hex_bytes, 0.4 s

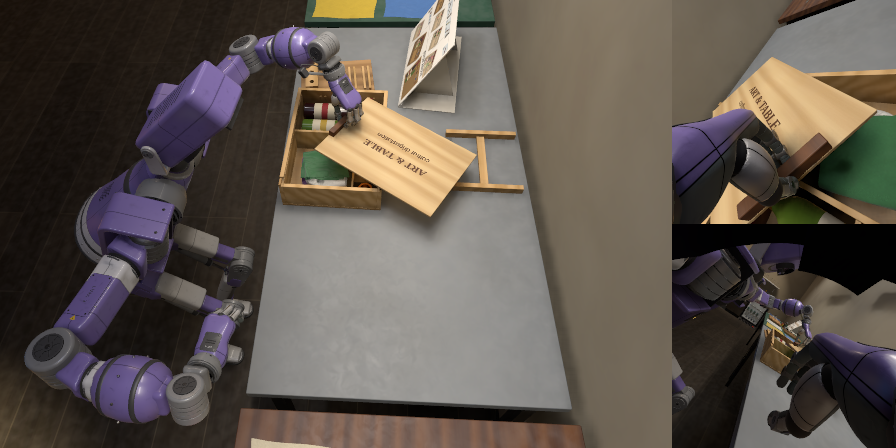R -285 1021 424, 8 88 46, 16 -47 87, 30, tips 15 24 124, 21 69 126, 4 69 125, -13 69 122. L -23 1063 1098, -9 99 6, -72 -11 68, 12, tips 18 -35 123, 21 -63 125, 4 -62 125, -13 -60 122. Base. Camera 1202, -4 83 56, 100 4 0

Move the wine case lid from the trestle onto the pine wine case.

800800800800800800AF18008008008008008008008008008008008008E58ED84986E7B5703FFF8008008008008008008008008007FF8137F2800800800
